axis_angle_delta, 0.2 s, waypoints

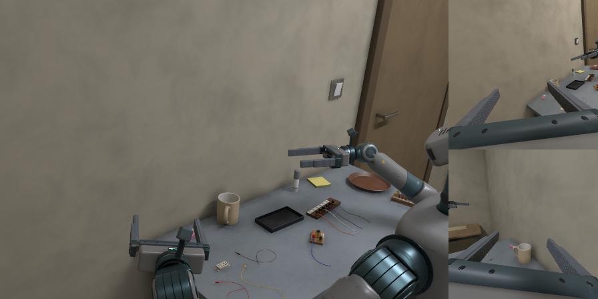R 655 -192 252, 53 84 -7, 83 -53 -14, 128. L 477 501 327, 84 -53 -7, -54 -84 -11, 128. Camera -280 1054 913, 67 -63 -39, -67 -74 7

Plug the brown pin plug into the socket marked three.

left position: 0.0 -0.1 0.0
